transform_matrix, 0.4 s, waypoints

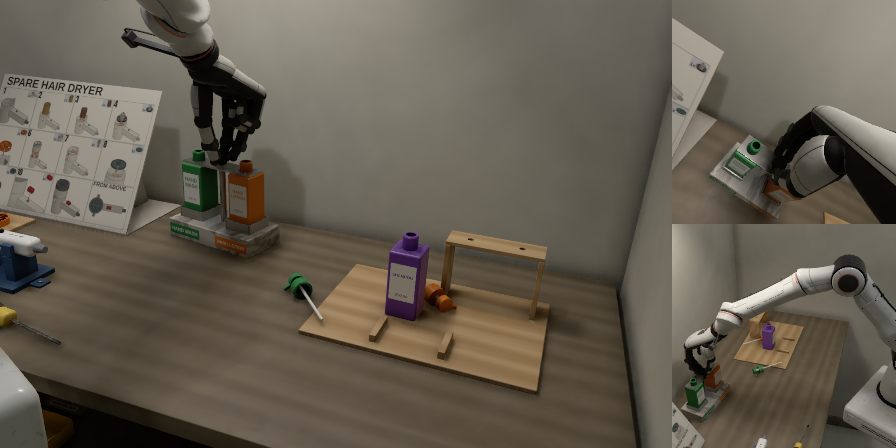R 696 370 1001, -1 1 -100, 95 30 -1, 20, tips 20 46 176, 33 87 178, 9 86 177, -14 61 79, -31 60 72. Base. Camera 61 -552 1306, 67 65 -37, 71 -71 4
matrix: -0.299 0.954 -0.010 0.696 0.954 0.299 0.011 0.370 0.014 -0.006 -1.000 1.001; gripper: 0.020; thumb: 0.020 0.046 0.176; index: 0.033 0.087 0.178; middle: 0.009 0.086 0.177; ring: -0.014 0.061 0.079; little: -0.031 0.060 0.072
base: 0.000 0.000 0.000

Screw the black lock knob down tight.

matrix: 0.165 0.986 -0.009 0.697 0.986 -0.165 0.003 0.371 0.002 -0.009 -1.000 1.000; gripper: 0.005; thumb: 0.023 0.056 0.174; index: 0.033 0.085 0.177; middle: 0.009 0.083 0.176
